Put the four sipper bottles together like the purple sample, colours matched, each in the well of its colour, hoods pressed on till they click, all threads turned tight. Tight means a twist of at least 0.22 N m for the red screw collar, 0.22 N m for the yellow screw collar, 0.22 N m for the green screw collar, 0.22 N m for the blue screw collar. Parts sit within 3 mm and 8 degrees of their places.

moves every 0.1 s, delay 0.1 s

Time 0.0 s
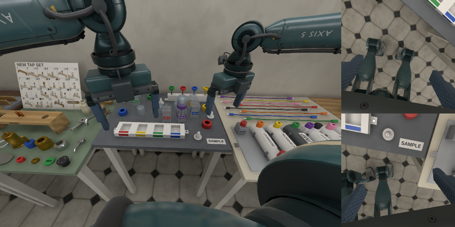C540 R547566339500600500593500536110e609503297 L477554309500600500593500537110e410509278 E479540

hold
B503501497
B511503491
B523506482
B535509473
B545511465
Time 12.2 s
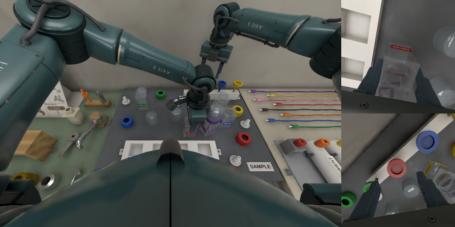C552 R546583375500600500587500450060e587527312 L521604320500600500497500600047e453521315 E500552

L490476496500517500500
L481475493500527500500
L470480489500532501500
L461486485500532501500
L453492482500532501500
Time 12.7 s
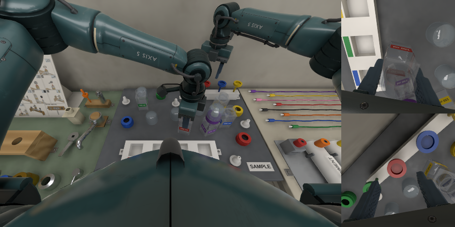C552 R546583375500600500587500450060e587527312 L514593317500600501533499594047e443515314 E500552

L448496480499532501500
L447500480499532501500e448497486
L447503480500531501500
L449504480500531501500
L452506481499532501500
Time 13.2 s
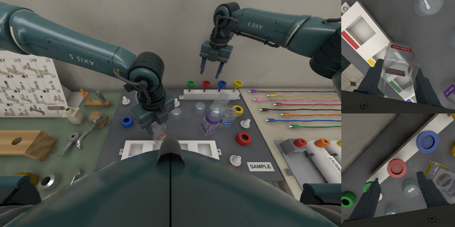C552 R546583375500600500587500450060e587527312 L487591306501600501580499560047e416513308 E500552

L459506485499533501500
L469505489500532501500
R500500500 L482503493500525501500e483501488
L492502497500517501500
L498501500500509501500
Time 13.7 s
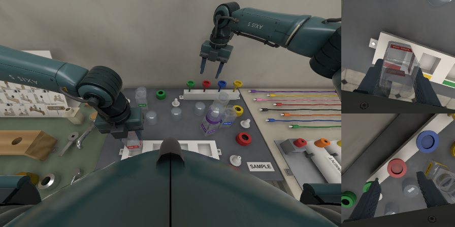C552 R546583375500600500587500450060e587527312 L468594299501600500600499508047e397517298 E500552

L500500500
hold
hold
hold
R500505501 L501502498
R499512502 L501505496
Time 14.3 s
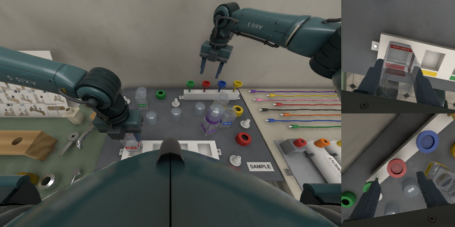C552 R546583375500600500587500450060e587527312 L468594298500600500600500500047e396517298 E500552

R499523502 L501507495500499500500
R500529502 L501507496
R501525501 L501509497
R500516500 L500511499
R500508500 L500513500
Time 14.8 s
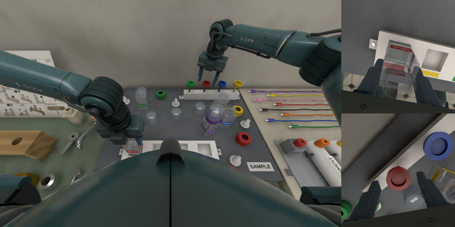C552 R546595376500600500587500450060e586533313 L468598296500600500600500501047e398519299 E500552

L500513500
R500500500 L500510500
L500507500
hold
hold
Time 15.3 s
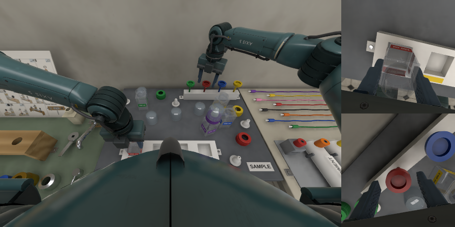C552 R546596376500600500587500450060e586534313 L468603296500600500600500501047e398522301 E500552

hold
L500500500
hold
hold
hold
R500500500500500500471 L500500500500500500512
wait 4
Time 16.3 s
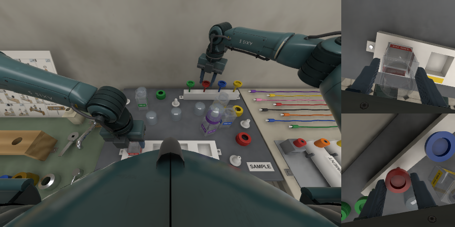C552 R546596376500600500587500450040e586534313 L468603296500600500600500501059e398522301 E500552

hold
R500496500 L500497500
R500486500 L500488500
R500473499 L500477499
R499461498500498500500 L500464499
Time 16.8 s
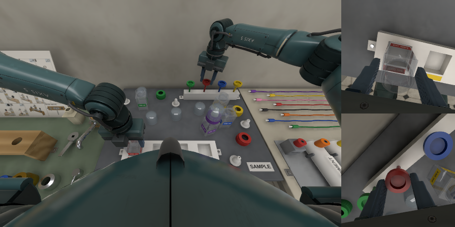C552 R546592376500600500587500450039e586533313 L468600296500600500600500501059e398521300 E500552

R494457493500496500500 L498459503500498500486
R483463483500494500500 L495467512500494500500
R473473473500492500500 L491480523500490500500e491493489
R466480466499492500500 L487491536500490500500e491499491
R463482462499493500500 L483499545500491500500e492504494
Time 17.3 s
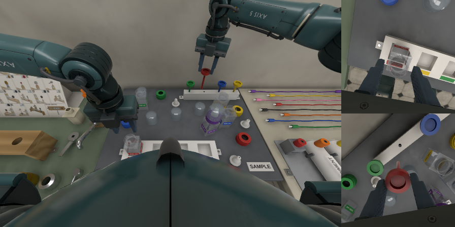C552 R537574368500600501591500459039e588523312 L466584303500600500599500511045e394514294 E500552

R461485461500493500500 L481504549500491500500e495507498
R461486461500494500500 L481507549500492500500e498507501
R461488461499494500500 L481510549500493500500
R461489460499495500500 L481511549500493500500
R461490460499495500500 L482513548500493500500
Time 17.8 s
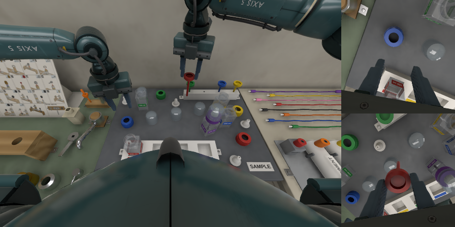C552 R517566346500600500596500470039e584518312 L456587329501600499597500526045e391517293 E500552

R460491460500495501500 L482514548501493500500
R460492460500495501500e474489503 L482516548501493501500
R460492460499494500500e471487502 L483517547501492501500
R461493460499494500500 L484520546501491500500
R460495460500494500500 L486520540501490500500
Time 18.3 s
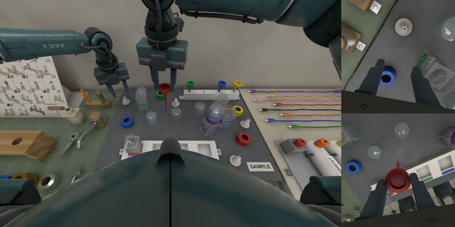C552 R495562325500600500598500480039e571512313 L446596355500600499592500539045e397523300 E500552

R460497460500494500500 L490519528501491500500
R460499460500494500500 L495514516501493500500
R461502461500493501500 L499508507
R466508466500492501500
R476517476499491501500 L501500500
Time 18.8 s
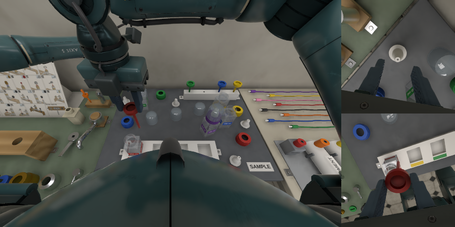C552 R474561303500600501600500492039e550509312 L442603365500600500587500550045e403529305 E500552

R486528486499493500500
R494541494 L500500500500499500500
R498546499e495517504
R500539500e498516504 L500500500500500500500
R501525500e500511503
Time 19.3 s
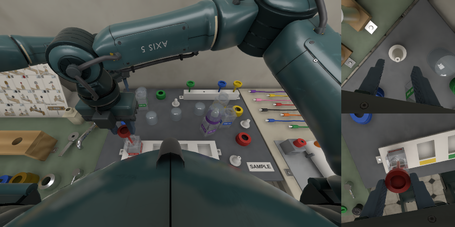C552 R468580298501600500600499500039e541516313 L442603365500600500586500551045e402529305 E500552

R500511500
R500503500
hold
hold
R500503501 L501506499
R499508502 L501514499
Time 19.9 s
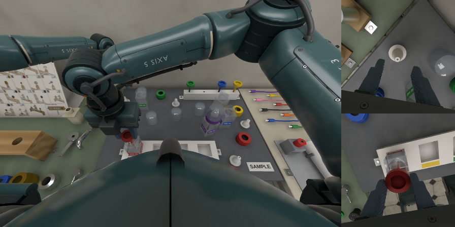C552 R469585298500600500600500500039e541519314 L442603365500600500586500550045e402529305 E500552

R499514501 L500526499e503510503
R500517501 L500533500e505512504
R500514500 L500528500
R500509500 L500519500
L500509500
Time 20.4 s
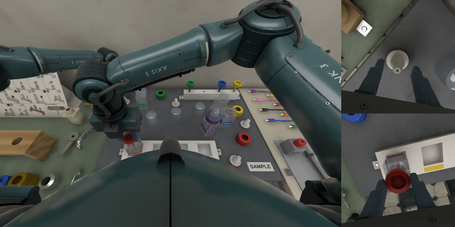C552 R468590299500600500600500500039e540522314 L442615365500600500586500550045e404534306 E500552

R500508500
hold
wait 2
L499501501
hold
hold
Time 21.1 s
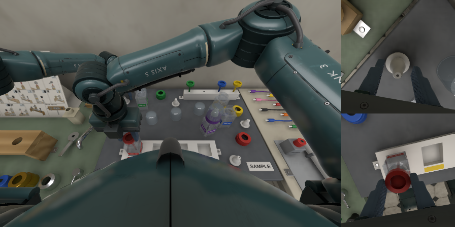C551 R468590299500600500600500500039e540522315 L442617365500600500586500550045e404535307 E500552

hold
R500500501
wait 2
L500499500
R500500500500500500513 L500500500500500500471
hold
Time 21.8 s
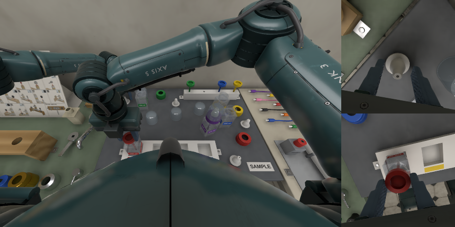C552 R468590299500600500600500500039e540522314 L442617365500600500586500550045e404535306 E500552

hold
L500500500
hold
hold
hold
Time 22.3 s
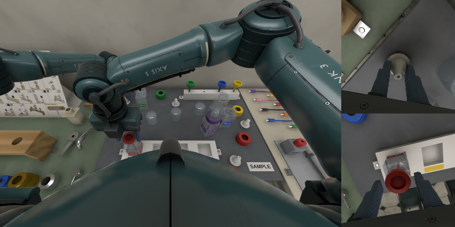C552 R468590299500600500600500500052e540522314 L442617365500600500586500550023e404535306 E500552

R500496499 L499493499500501500500
R500490499 L498483497500503500500
R503485500500507500500 L495475487500505500500
R505482502500518500515 L490473473500508500500
R510482506500526500500 L487473460500509500500
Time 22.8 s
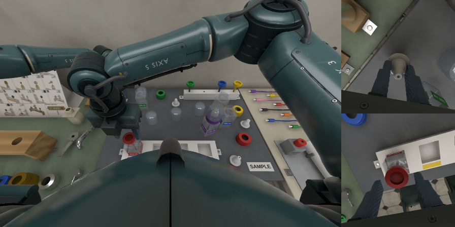C552 R469585299500600500600500492052e541520314 L440610361500600500589500545023e401532304 E500552

R517484510501530500500 L487474453499508500500
R525487514500531500500 L491476450499508500500
R531488518500531500500 L496477449499508501500e474489468
R536489522500531500500 L503478449499507501500e480489472
R541490524500531500500 L510479448499507500500e485491476
